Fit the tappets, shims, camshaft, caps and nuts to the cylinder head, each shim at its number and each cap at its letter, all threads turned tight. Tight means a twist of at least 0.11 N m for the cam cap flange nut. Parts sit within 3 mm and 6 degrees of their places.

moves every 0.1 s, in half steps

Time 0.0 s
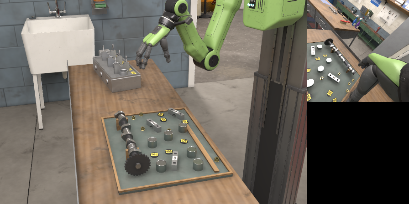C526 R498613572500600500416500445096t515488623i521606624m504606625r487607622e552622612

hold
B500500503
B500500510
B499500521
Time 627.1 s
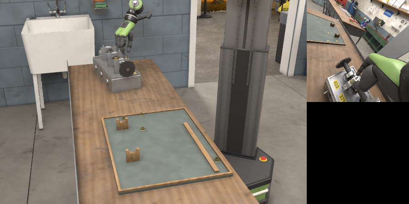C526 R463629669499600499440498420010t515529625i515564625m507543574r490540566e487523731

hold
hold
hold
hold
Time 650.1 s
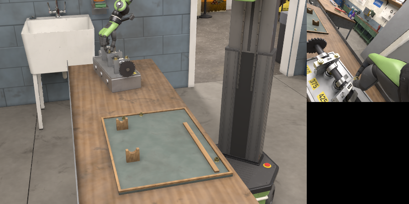C526 R441635689500600499426499432005t516533624i515561625m507544570r489542562e492531738

Rt493499500i506501500
Rt489503500i510497500
Rt488505500i510495500
Rt494507500i505494500
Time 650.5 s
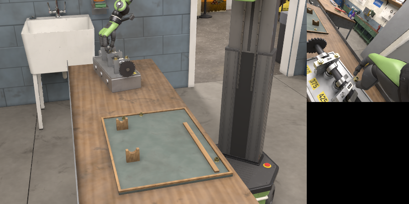C526 R441635689500600499426499432002t504535624i526559625m507544570r489542562e492531738

Rt501508500i500493499
Rt507509499i496491498
Rt508508499i496491498
Rt508505499i497495499
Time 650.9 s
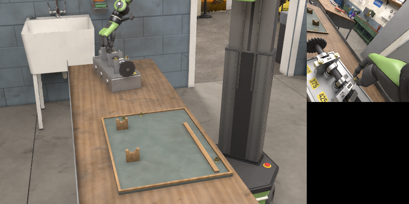C526 R441635689500600499426499432000t505540624i524554625m507544570r489542562e492531738

hold
Rt509505499i497496498
Ri496496498
Rt509506498
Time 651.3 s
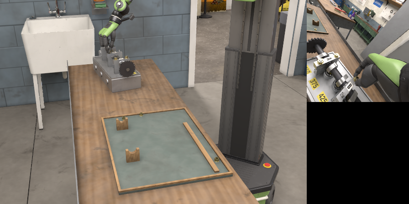C526 R441635689500600499426499432000t508538625i522556626m507544570r489542562e492531738

Rt509507498i496494498
Rt509507497i496493497
hold
Rt507509497
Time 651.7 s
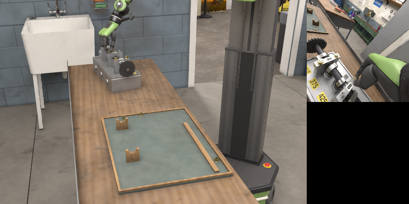C526 R441635689500600499426499432001t513535624i516559626m507544570r489542562e492531738

Rt503498500i499502500
Rt503496500i500505500
Rt500496500
Rt495498500i504502500
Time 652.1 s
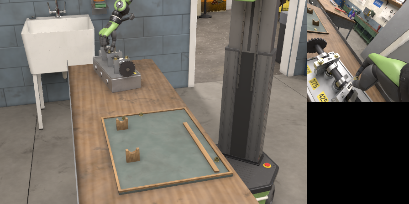C526 R441635689500600499426499432006t516532625i516562626m507544570r489542562e492531738

Rt490502500i509498500
Rt489505500i511495500
Rt492506500i508494500
Rt499507499i502493499
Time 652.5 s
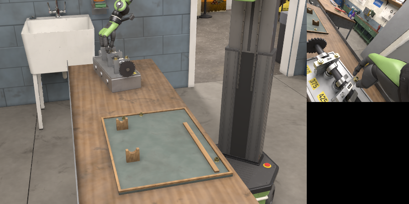C526 R441635689500600499426499432000t504536625i527558626m507544570r489542562e492531738

Rt505509499i497492498
Rt508509499i495491498
Rt508506500i496495499
hold
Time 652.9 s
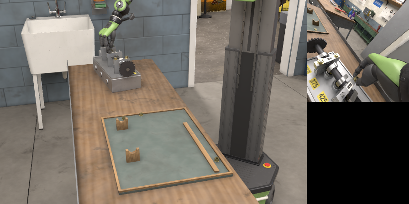C526 R441635689500600499426499432000t506539625i524555626m507544570r489542562e492531738

Rt508505499i497496498
Ri497495497
Rt509506497i496495497
Rt509507497i496494497
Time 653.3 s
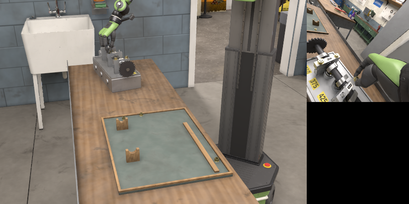C526 R441635689500600499426499432000t509537625i520557626m507544570r489542562e492531738

Rt509507497
Ri497493498
Rt507509498i499492498
Rt504500500i499501500
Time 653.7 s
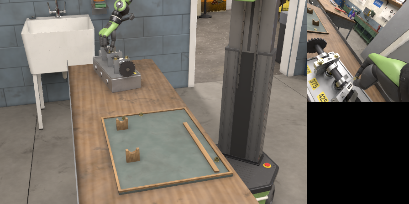C526 R441635689500600499426499432002t514535625i516559626m507544570r489542562e492531738

Rt503496500i500504500
Ri499504499
Rt497497499i502503499
Rt492500500i507500500
